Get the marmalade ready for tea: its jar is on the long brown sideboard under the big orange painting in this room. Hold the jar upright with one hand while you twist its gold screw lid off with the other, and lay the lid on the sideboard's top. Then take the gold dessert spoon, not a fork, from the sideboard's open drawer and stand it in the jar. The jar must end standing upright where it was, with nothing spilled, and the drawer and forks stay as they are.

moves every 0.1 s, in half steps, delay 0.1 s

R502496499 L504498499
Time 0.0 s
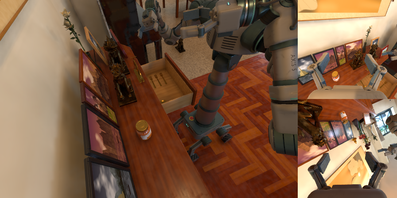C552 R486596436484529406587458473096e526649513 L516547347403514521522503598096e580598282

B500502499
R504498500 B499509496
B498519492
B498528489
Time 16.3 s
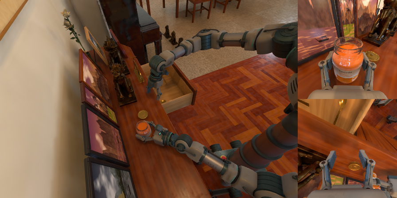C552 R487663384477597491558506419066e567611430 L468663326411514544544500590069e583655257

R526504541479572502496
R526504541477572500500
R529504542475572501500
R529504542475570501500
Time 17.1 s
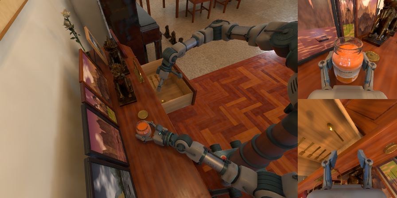C552 R497668402466593485464472411056e588607445 L468663326411514544544500590069e583655257

R516522530470570494497
R510528526470570494500
R508534521469568492496
R505542518469566492500
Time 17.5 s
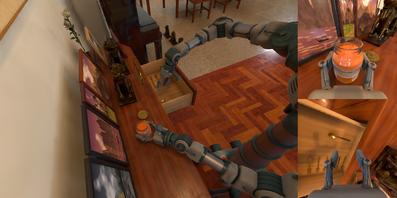C552 R499676408462591481421458456049e593607447 L468663326411514544544500590069e583655257

R501546513469568492496e496514495
R497550510470568490500
R497552510470568490496
R497552508469566491500
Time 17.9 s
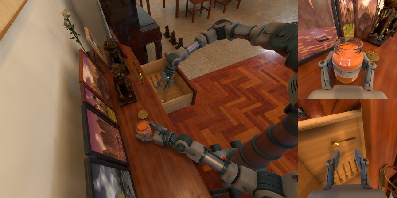C552 R498688411460590480408462510041e592611446 L468663326411514544544500590069e583655257

R497550510469566491496
R497552510468566489500
R495552508468566489500
R489556504468564489497
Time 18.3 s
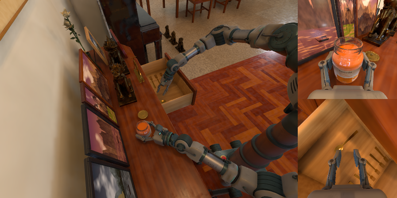C552 R496700413458588478424479561034e591618442 L468663326411514544544500590069e583655257

R481560501470560490500
R472558494474552493500
R466550489481540494500
R468538489486526497500
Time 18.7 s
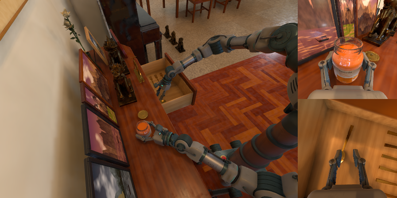C552 R490712412457587477447496585033e586629434 L468663326411514544544500590069e583655257

R477524490491516499500
R489510494497508499500
hold
hold
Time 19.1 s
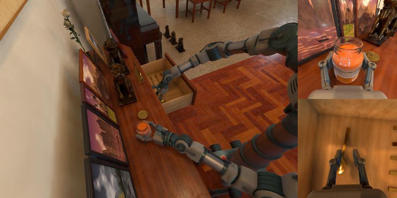C552 R487716411456587477454501589033e583633430 L468663326411514544544500590069e583655257

hold
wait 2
R501494497
hold
hold
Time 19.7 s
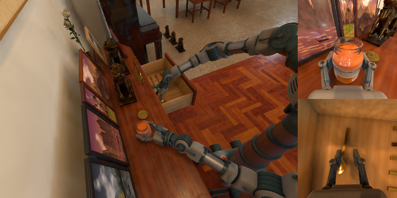C552 R487716411456587477453500589033e583633430 L468663326411514544544500590069e583655257

hold
R501496497
R500498494
R498500490
R498500490502502499500
R500498489
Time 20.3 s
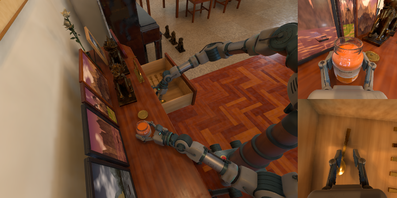C552 R486716410456587477454500589033e582633429 L468663326411514544544500590069e583655257

R500498489
R498500490
R498500490
R499498492501500497500
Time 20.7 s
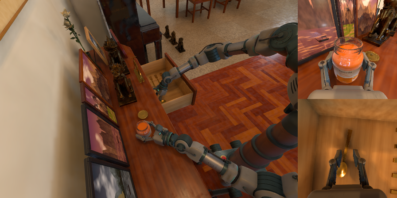C552 R485717408456587478454500589033e581634427 L468663326411514544544500590069e583655257

R499498492
R498500490
R498500490
R499500492502502499500
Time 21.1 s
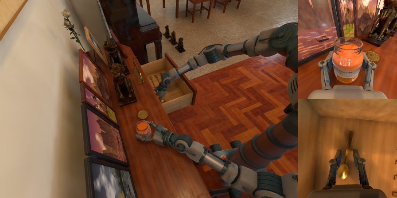C552 R484718407458588478454500589033e580635426 L468663326411514544544500590069e583655257

R502504495
R504506499
R504506500
R504506499
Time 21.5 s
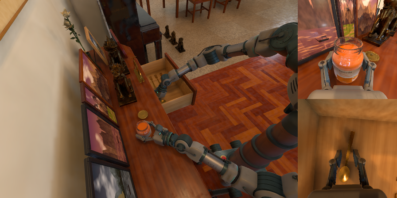C552 R484720406458588479455500589033e579636425 L468663326411514544544500590069e583655257

R503508497
R504496499
hold
hold
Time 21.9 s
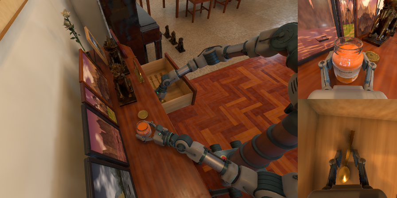C552 R484720406458588479455500589033e579636424 L468663326411514544544500590069e583655257

hold
R501496497
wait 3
R501494497500500500467
hold
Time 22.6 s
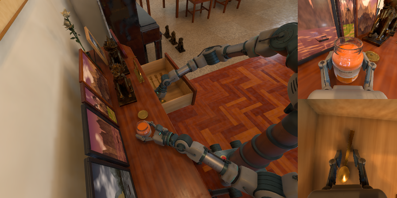C552 R484720406458588479455500589027e579636424 L468663326411514544544500590069e583655257

hold
hold
R504496499
hold
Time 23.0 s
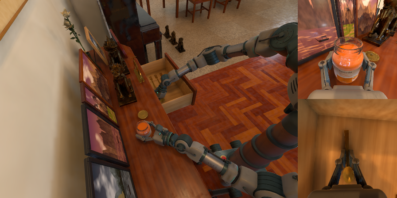C552 R484720406458588479455500589008e579636424 L468663326411514544544500590069e583655257

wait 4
R503496497
hold
hold
R516492502500488500500
R531488508500478500500
R541490512498470501500
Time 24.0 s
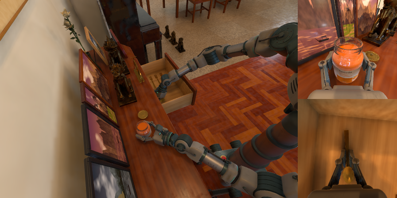C552 R486720407459588477450500587008e581635427 L468663326411514544544500590069e583655257

R546494515498464501500
R551496515500460500500
R551494515500460500500
R549494516500462500500
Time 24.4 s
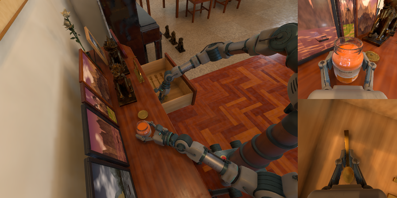C552 R496719410466588466429499570008e586633431 L468663326411514544544500590069e583655257

R548496514499464498500
R539498513500468500500
R531502508500476500525
R516500502500488500500
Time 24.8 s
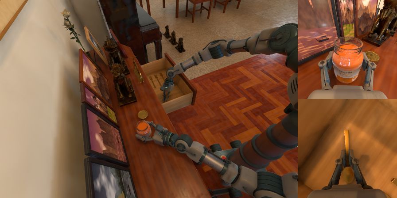C552 R505720413476588459413499550008e589632433 L468663326411514544544500590069e583655257

R506498500
hold
hold
hold
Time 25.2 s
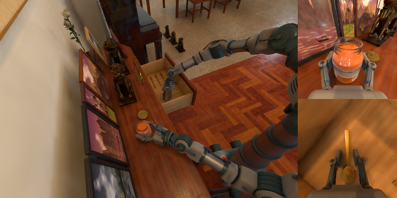C552 R506720414477588458412499547033e589632433 L468663326411514544544500590069e583655257

R501494497502500499500
R496492489509500495500
R491492478518500491500
R485490465527500486500
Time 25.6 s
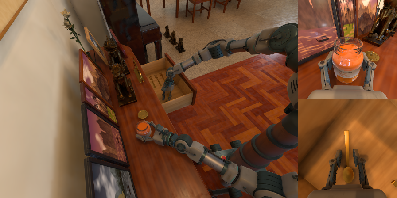C552 R504720411482592466412500547033e587631433 L468663326411514544544500590069e583655257

R482488460530500482500
R485488465527500486500
R489490476520500490500
R495492487
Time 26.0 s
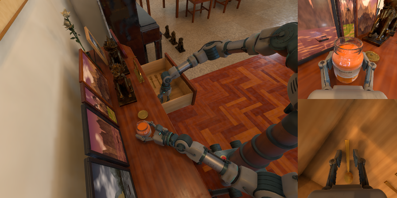C552 R501718405490598482412500547033e578631428 L468663326411514544544500590069e583655257

R500494496504500499500
hold
hold
hold
R503500497
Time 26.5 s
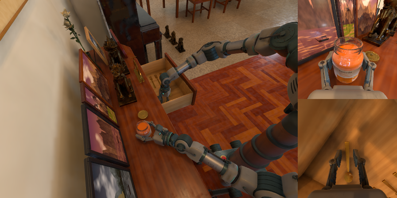C552 R501718404491598483412500547033e578630428 L468663326411514544544500590069e583655257

R504502494
R504504494
R503506497
R502508499
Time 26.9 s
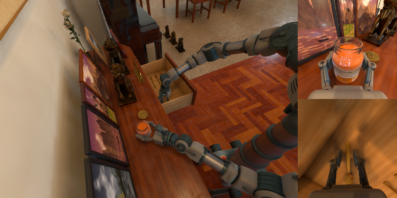C552 R501720404491598483412500547033e578631427 L468663326411514544544500590069e583655257

R502506499
R504506499
R504496499
hold
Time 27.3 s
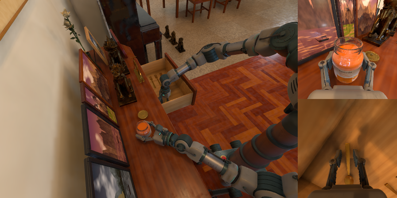C552 R501721404491598483412500547033e577632426 L468663326411514544544500590069e583655257

hold
hold
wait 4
R502494499500500500467
hold
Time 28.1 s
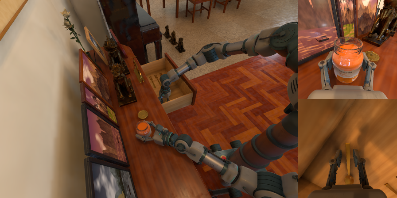C552 R501721404491598483412500547032e577632426 L468663326411514544544500590069e583655257

hold
hold
hold
hold
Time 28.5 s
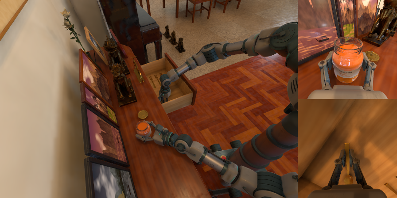C552 R501721404491598483412500547011e577632426 L468663326411514544544500590069e583655257

hold
hold
R503476497
R503452497498500501500
R502422499491500505500
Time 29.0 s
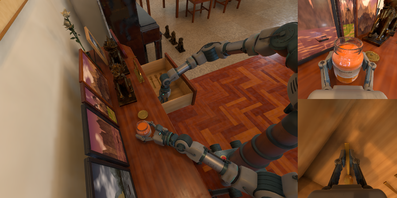C552 R501714404490598482412500547011e578630429 L468663326411514544544500590069e583655257

R501400497484498508500
R500386496473496513500
R500378494463496516500
R498374490458496520500
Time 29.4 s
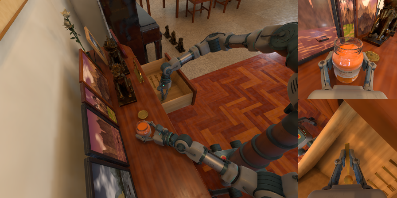C552 R501690403480590462411500545011e586620439 L468663326411514544544500590069e583655257

R496374484457496521500
R490380468460496519500
R481384451462496519500
R474398433467498515500
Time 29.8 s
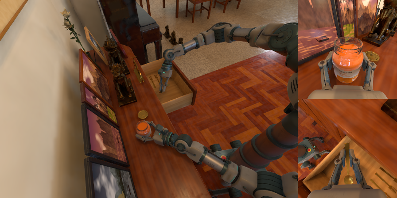C552 R499668397471575441410500543011e592612445 L468663326411514544544500590069e583655257

R468408420471500513500
R463416407475500512500
R463424403478500510500
R463428403481500512500
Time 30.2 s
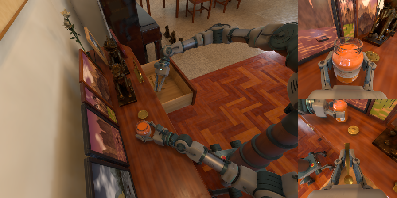C552 R491650379466561428410501543011e586615441 L468663326411514544544500590069e583655257

R464428405479500512500
R466426404476500511500
R467426401476500511500
R467428401475500514500
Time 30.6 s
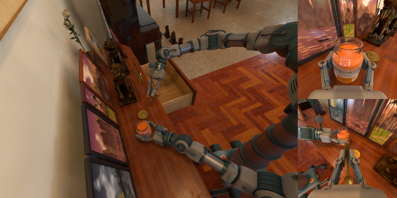C552 R482633356462543418409501543011e577620434 L468663326411514544544500590069e583655257

R467428403473500514500
R470426404472500515500
R470426404472500515500
R470426404469500514500
